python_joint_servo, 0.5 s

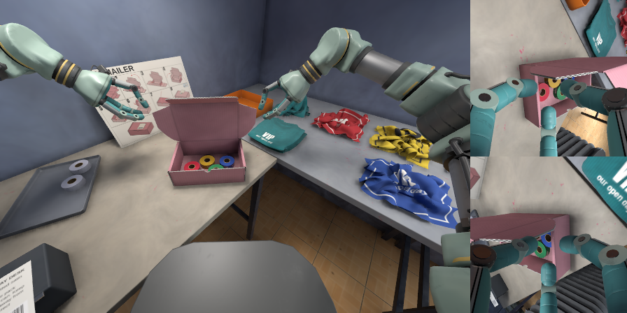R joints 106 36 -89 73 -81 86 -44, 611 -120 1046, 15 61 -78, -52 -62 -59, 28, tips 0 -22 147, 19 11 147, -19 11 147. L joints 117 56 -103 77 -71 84 -61, 583 291 1066, 29 -63 -72, 46 -57 68, 29, tips 0 23 147, 19 -11 147, -20 -11 147. Torso joints 249. Base. Camera 110 -1 1292, 74 -2 -67, -2 -100 0
right.servo_j([1.853, 0.630, -1.557, 1.273, -1.419, 1.504, -0.761])
right.gripper.move(0.028)
right.move_thumb(0.000, -0.022, 0.147)
right.move_index(0.019, 0.011, 0.147)
right.move_middle(-0.019, 0.011, 0.147)
left.servo_j([2.047, 0.980, -1.805, 1.338, -1.235, 1.475, -1.068])
left.gripper.move(0.029)
left.move_thumb(0.000, 0.023, 0.147)
left.move_index(0.019, -0.011, 0.147)
left.move_middle(-0.020, -0.011, 0.147)
torso.move(0.249)
base.move(0.000, 0.000, 0.000)

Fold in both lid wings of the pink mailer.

right.servo_j([1.848, 0.583, -1.547, 1.162, -1.405, 1.539, -0.941])
right.move_thumb(0.000, -0.021, 0.147)
right.move_index(0.019, 0.012, 0.147)
right.move_middle(-0.019, 0.011, 0.146)
left.servo_j([2.038, 0.907, -1.837, 1.236, -1.257, 1.540, -1.077])
